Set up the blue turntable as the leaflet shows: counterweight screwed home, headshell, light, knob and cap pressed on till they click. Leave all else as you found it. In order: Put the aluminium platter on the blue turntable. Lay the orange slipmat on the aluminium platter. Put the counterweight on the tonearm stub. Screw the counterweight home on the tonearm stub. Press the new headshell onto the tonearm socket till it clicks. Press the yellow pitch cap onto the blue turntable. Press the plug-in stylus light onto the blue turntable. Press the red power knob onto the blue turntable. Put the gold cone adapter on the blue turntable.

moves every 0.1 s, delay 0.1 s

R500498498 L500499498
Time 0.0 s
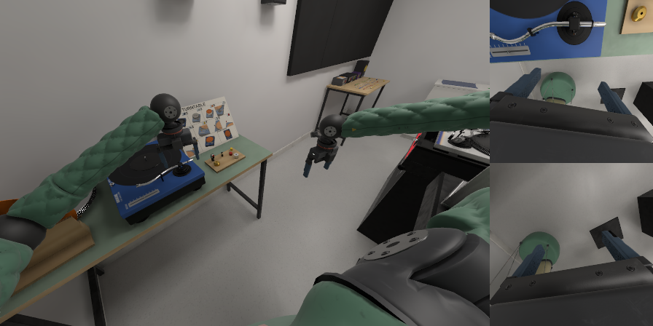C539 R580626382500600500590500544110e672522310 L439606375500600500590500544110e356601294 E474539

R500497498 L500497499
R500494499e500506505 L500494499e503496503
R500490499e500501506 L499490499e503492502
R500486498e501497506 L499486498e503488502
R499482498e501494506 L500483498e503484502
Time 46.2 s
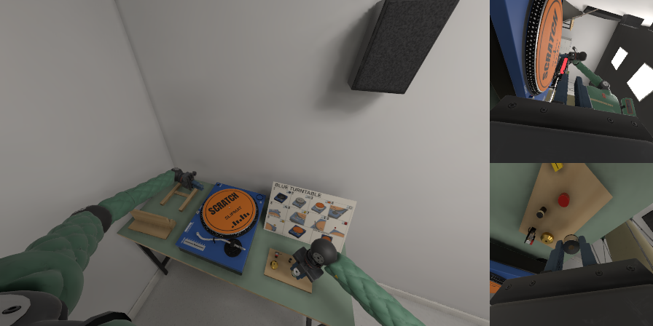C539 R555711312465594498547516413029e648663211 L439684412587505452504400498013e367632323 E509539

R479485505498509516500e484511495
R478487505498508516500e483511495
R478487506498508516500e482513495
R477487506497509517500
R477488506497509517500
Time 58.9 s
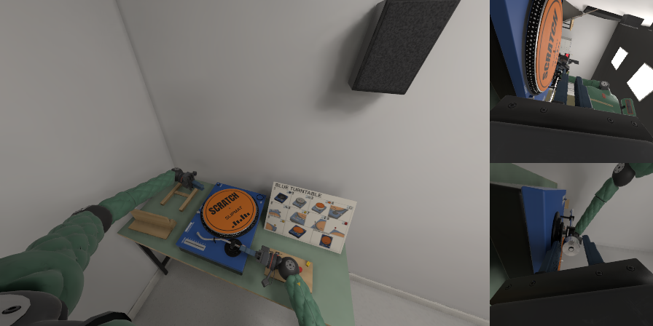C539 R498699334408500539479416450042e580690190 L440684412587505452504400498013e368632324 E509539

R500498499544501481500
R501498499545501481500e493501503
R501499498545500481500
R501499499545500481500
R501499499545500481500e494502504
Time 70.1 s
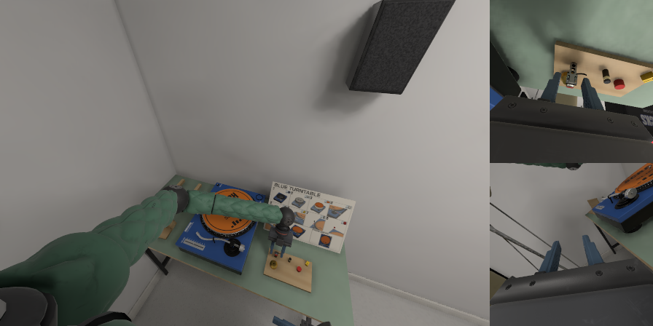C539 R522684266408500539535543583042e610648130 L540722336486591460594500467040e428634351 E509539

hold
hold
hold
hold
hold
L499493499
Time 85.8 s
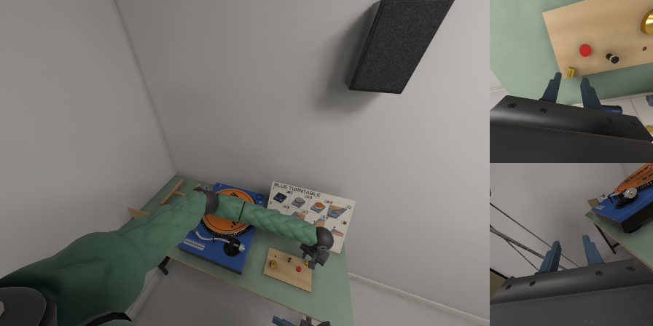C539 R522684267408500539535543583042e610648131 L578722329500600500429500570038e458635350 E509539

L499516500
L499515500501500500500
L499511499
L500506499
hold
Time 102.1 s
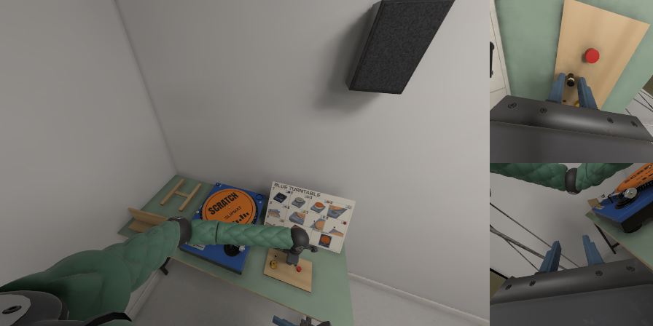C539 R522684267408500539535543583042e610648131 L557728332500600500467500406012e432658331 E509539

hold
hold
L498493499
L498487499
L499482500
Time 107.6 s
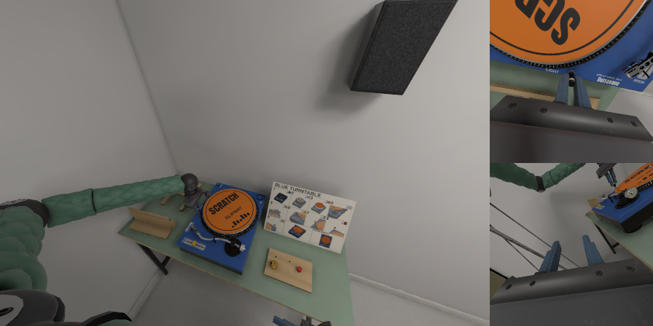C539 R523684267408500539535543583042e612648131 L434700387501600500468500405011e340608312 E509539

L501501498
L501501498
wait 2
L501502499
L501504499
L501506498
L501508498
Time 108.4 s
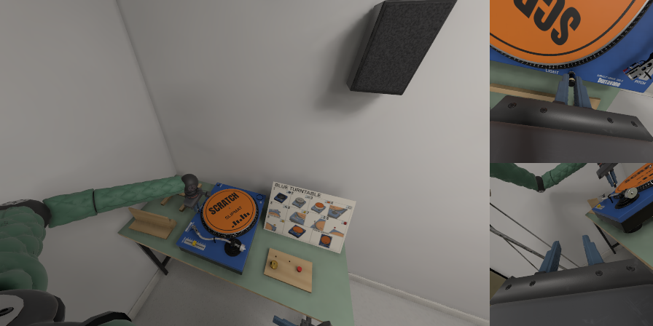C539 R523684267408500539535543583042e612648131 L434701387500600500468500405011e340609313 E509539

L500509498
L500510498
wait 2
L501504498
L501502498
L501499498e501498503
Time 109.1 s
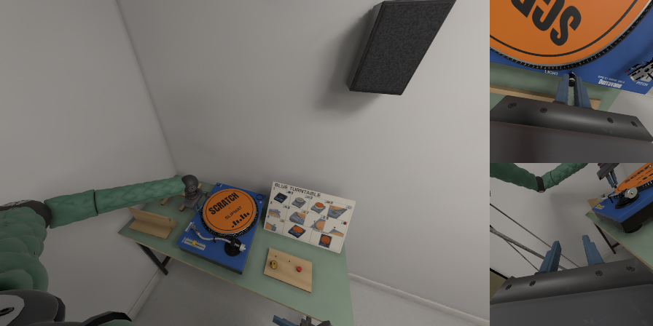C539 R523684267408500539535543583042e611648132 L434702388500600500468500405011e340609313 E509539

L501497498
hold
hold
hold
hold
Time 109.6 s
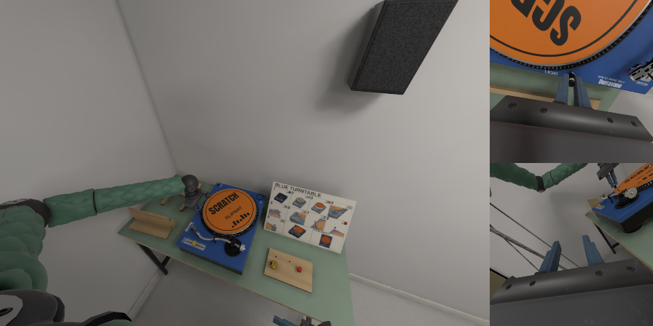C539 R523684267408500539535543583042e612648130 L434702387500600500468501405011e340608312 E509539

L501498498500500500519
hold
hold
hold
L500493500
L500488500
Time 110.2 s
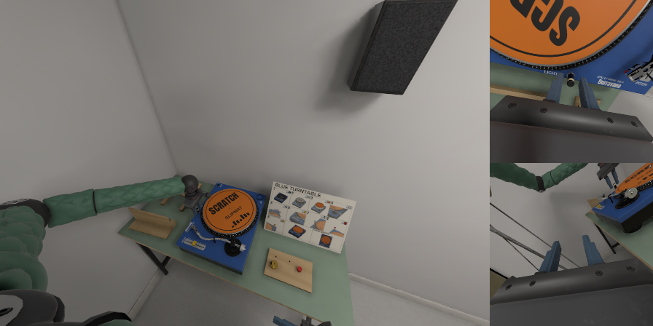C539 R523684267408500539535543583042e612648131 L434702387500600500468500405030e340608312 E509539

L501484499
L502482498
L504483497500501501500
L508486495500503501514
L516490492500505500500
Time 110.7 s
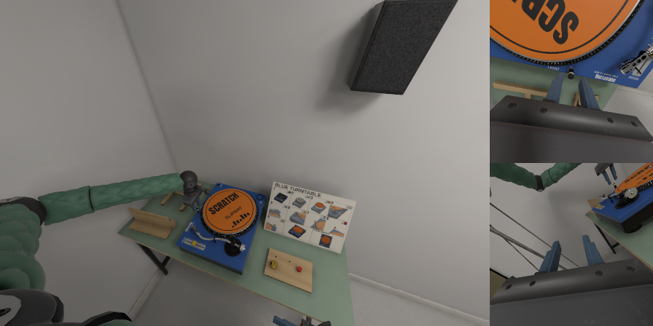C539 R523684267408500539535543583042e612648131 L435694386500600500467500406030e339605313 E509539

L523494489500507500500
L531496484500510500500
L537496481500512500500
L544496478500514500500
L548497477500515500500e523512520
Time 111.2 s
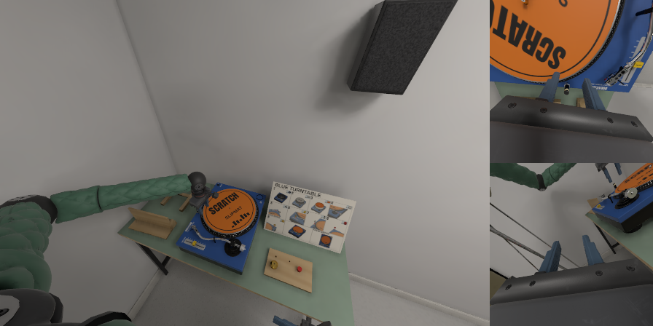C539 R523684267408500539535543583042e612648131 L451692379500600500450500413044e346610318 E509539

L549499475500516500500
L548500476500516500500
L548501475500516500500
L548502476500515500500
L547504476500515500500
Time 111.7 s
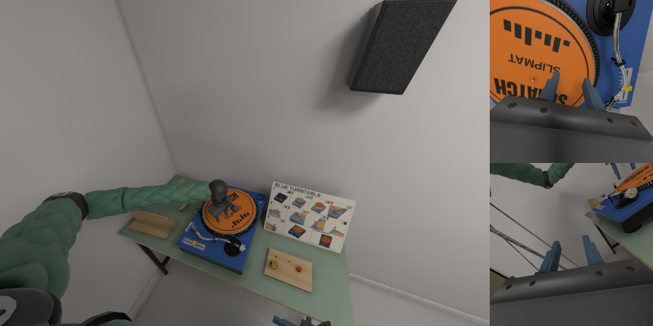C539 R523684267408500539535543583042e611648131 L477692366500600501427500432044e361619329 E509539

L549504475500516500500
L549504476500516500500
L549505476500516500500
L547507476500515500500
L547507475500515499500e543513517
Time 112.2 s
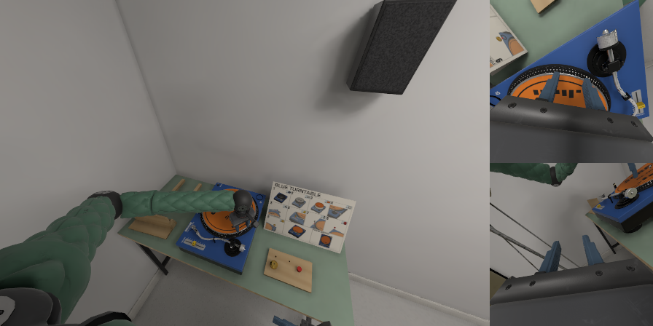C539 R523684267408500539535543583042e611648131 L503696353500600500410500457044e382628339 E509539

L547507476500516499500
L547508477500516500500
L546509477500515500500
L547511475500516500500
L545512476500515500500
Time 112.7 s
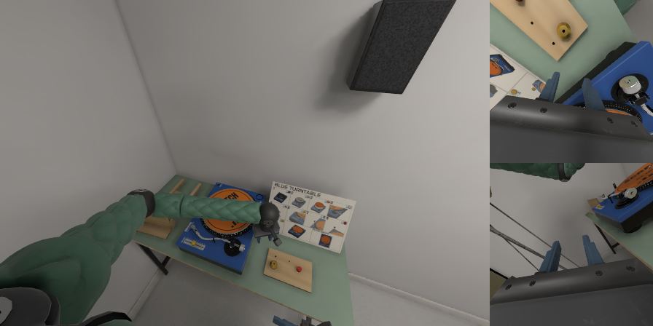C539 R522684267408500539535543583042e611648131 L530701341500600500401500486044e408635346 E509539

L544513477500515499500
L543515478500516499500
L541517479500515500500
L539519479500514500500
L534519482500513499500
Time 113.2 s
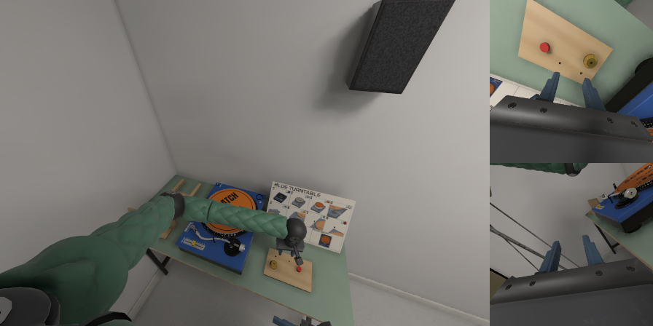C539 R522684267408500539535543583042e610648131 L554710329499600500401499515044e433640347 E509539

L526517486500511499500
L519513490500508499500
L512510492500505499500
L507506495500503500500
L502502498500502500500
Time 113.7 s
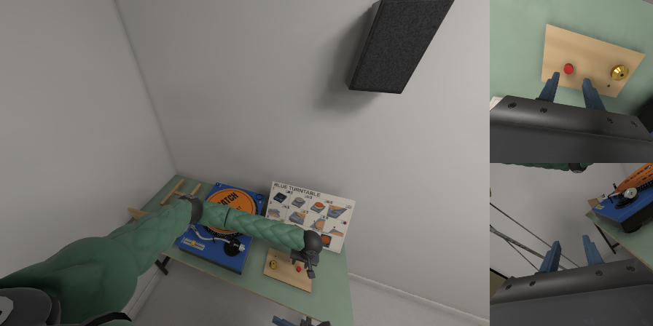C539 R522684267408500539535543583042e610648131 L566719322500600500405500531044e444643346 E509539

hold
hold
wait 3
L498499500
L497499500
hold
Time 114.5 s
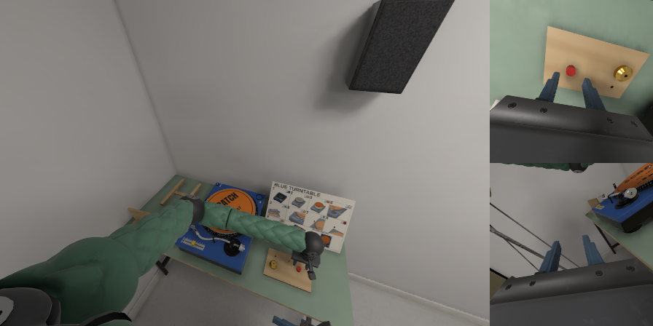C539 R522684267408500539535543583042e610648131 L566719323500600500405500532044e444643346 E509539

hold
hold
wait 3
L500501499
L500505498
L500510498
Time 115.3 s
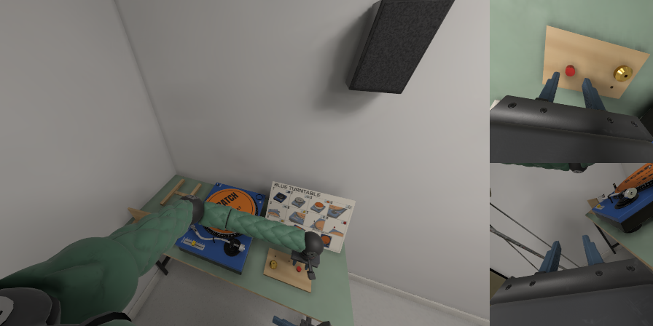C539 R522684267408500539535543583042e610648131 L566720322500600500405500532044e444643345 E509539

L500514499501501500500
L500516499
L499515499
L499511498
L499506499
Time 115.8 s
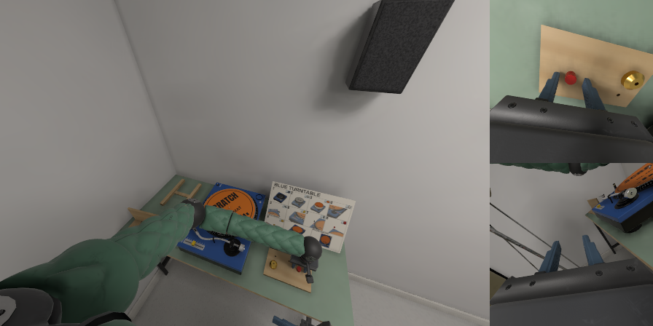C539 R522684267408500539535543583042e610648131 L566729322500600500406500533044e445646343 E509539

hold
hold
L499499499500500500460
L499499499500500500460
L499499499500500499460
L499498500500500499466
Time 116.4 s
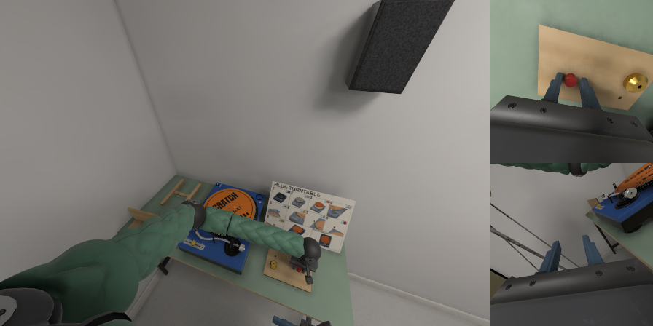C539 R522684267408500539535543583042e610648131 L566730322500600500406500533021e445646343 E509539

hold
hold
L500499499
hold
hold
hold
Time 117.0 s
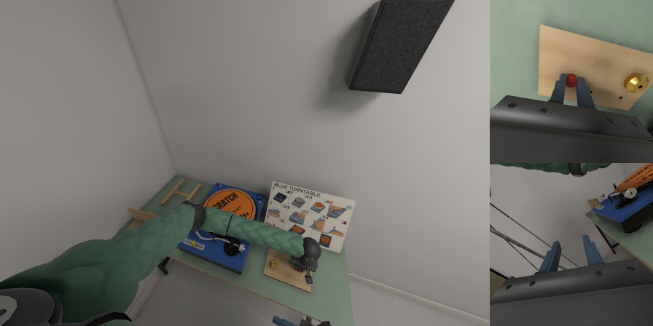C539 R522684267408500539535543583042e610648131 L566730322500600500406500533020e445646343 E509539

L499494499
L499490499
L499486500
L498484500
L497483501500498500500
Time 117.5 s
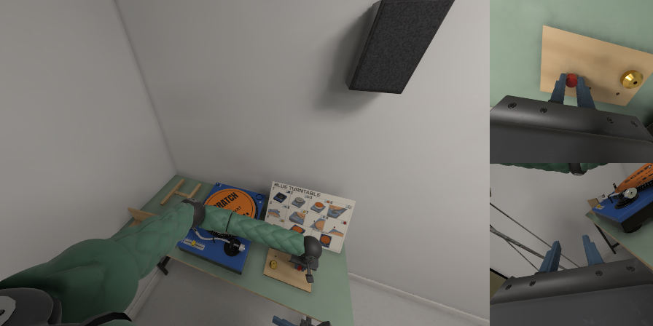C539 R522684267408500539535543583042e610648131 L566724322501600500406500533020e444644344 E509539

L495483503500497500500
L490482509500496501500
L485482514500494501500
L479479521500491500500
L474476526500488500500
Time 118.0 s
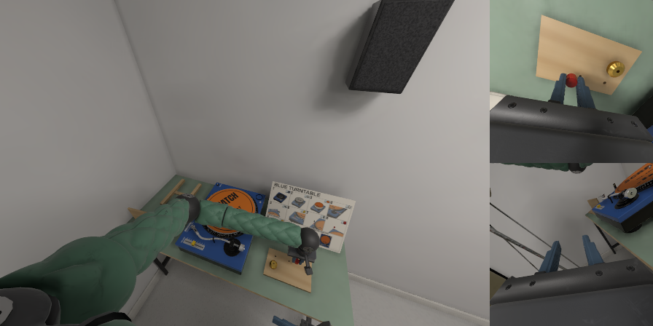C539 R522684267408500539535543583042e610648131 L560715329500600500403500523020e437641347 E509539

L469476531500487500500
L466476535500486500500
L464478537500485500500
L463481537500485500500
L464485537500486500500
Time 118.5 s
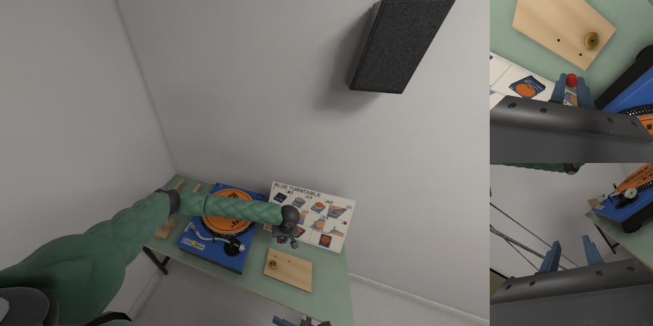C539 R522684267408500539535543583042e610648131 L542703348500600500400500496020e417634349 E509539

L464486538500486500500
L463487539501486500500
L461488540501485501500
L462489539500485500500
L462491539500486500500
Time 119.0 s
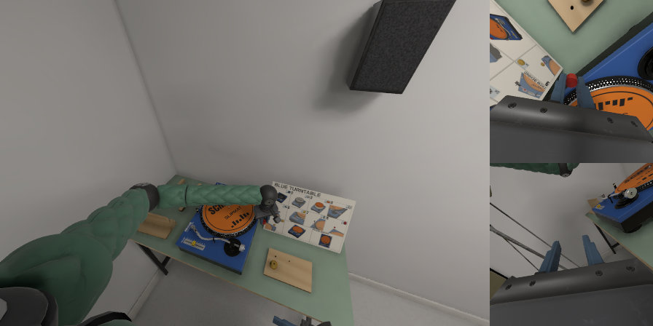C539 R522684267408500539535543583042e611647130 L522697370500600500405500468020e399627348 E509539

L461492540500486500500
L462492539500486500500
L461493540501485500500
L462494540501485500500
L462496539500486500500
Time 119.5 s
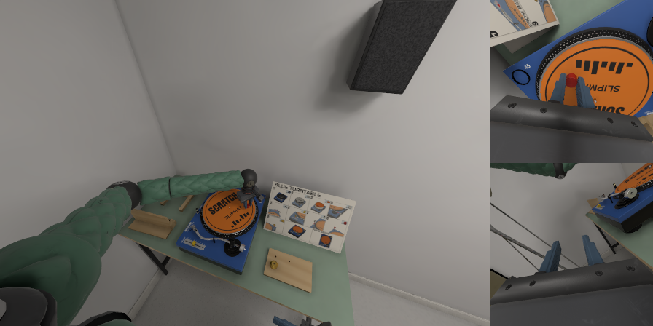C539 R523684266408500539535543583042e611647130 L501693392500600500418500443020e386622345 E509539

L462497540500486500500
L462498539501486500500
L462498540501485501500e491491500
L462499540500485501500e494491501
L463501539500486500500
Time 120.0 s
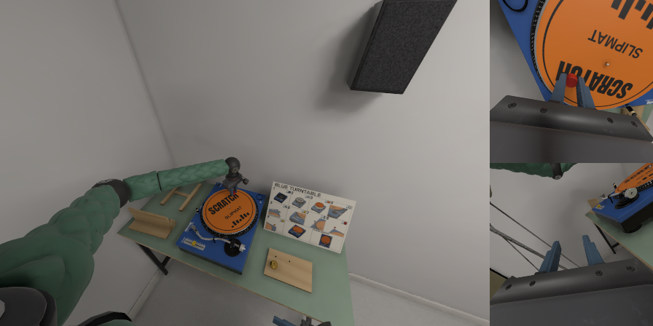C539 R523684266408500539535543583042e611647130 L480693415499600500436500423020e379617343 E509539

L462504540501485500500
L463506539501485500500
L466508535501487500500
L470509531500488500500
L476508525500490500500
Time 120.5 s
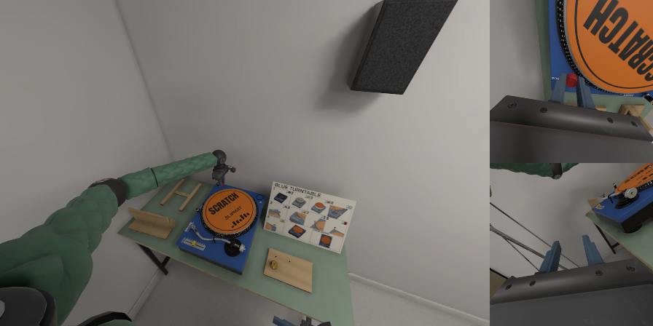C539 R523684266408500539535543583042e611647130 L461698435500600500459500409020e379617343 E509539

L482507519501492501500
L488506512501495501500
L493503507501497500500
L497500503
hold
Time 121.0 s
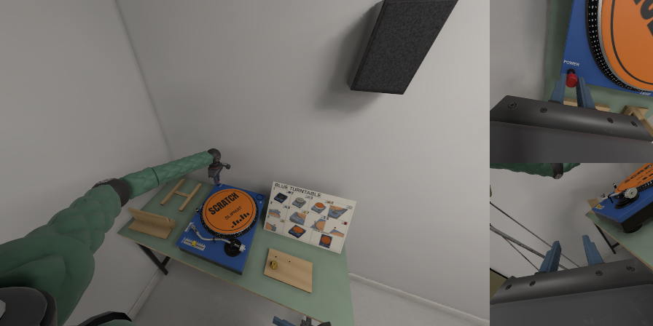C539 R523684266408500539535543583042e611647130 L454701442500600500467500406020e380618343 E509539

hold
hold
hold
L501498499
L502498499
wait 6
L500499498
L501501498
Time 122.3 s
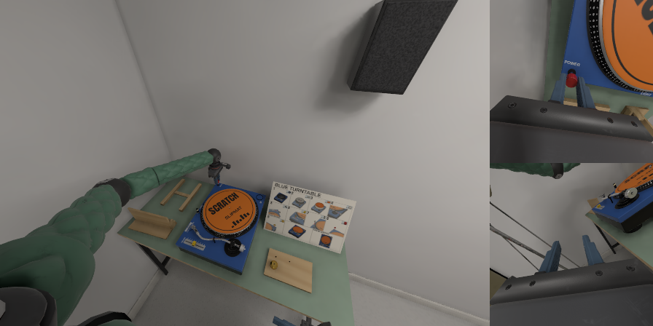C539 R523684266408500539535543583042e611647130 L455701442500600500467500406020e380618344 E509539

L501503498499500500500
L501504498
L501505498
L501504498
L501503499
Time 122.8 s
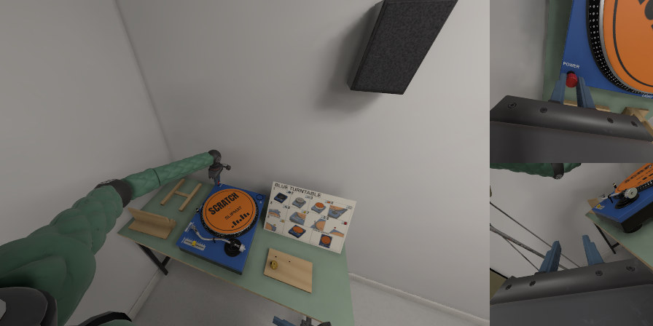C539 R523684266408500539535543583042e611647130 L455704441500600499467499406020e381619343 E509539

L500503499
L500503499
L500503498
hold
hold
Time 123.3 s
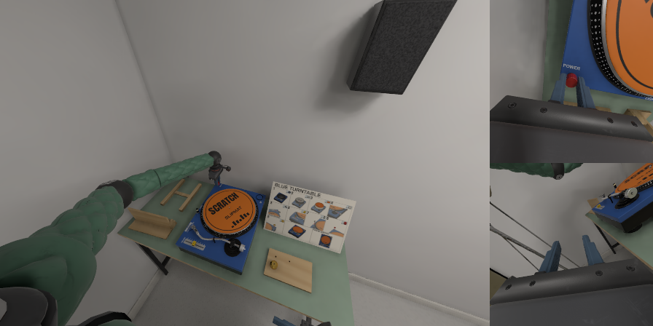C539 R523684266408500539535543583042e611647130 L455706442500600500467500406020e382620343 E509539

hold
L500500498e504498504
L500502498e505499504
L500504498
L500507498
